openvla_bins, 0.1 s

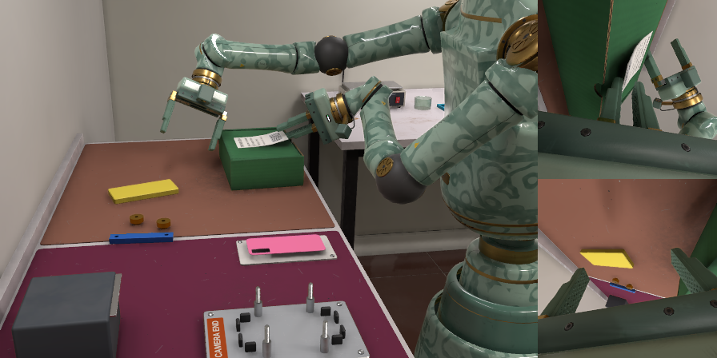R -179 -95 1390, -26 94 -24, 88 33 34, 105. L 35 -107 1400, -91 34 24, -41 -82 -39, 14. Base. Camera 487, 0 -93 -36

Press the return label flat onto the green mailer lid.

128 128 128 128 128 128 245 129 128 128 128 128 128 33 128 128 128
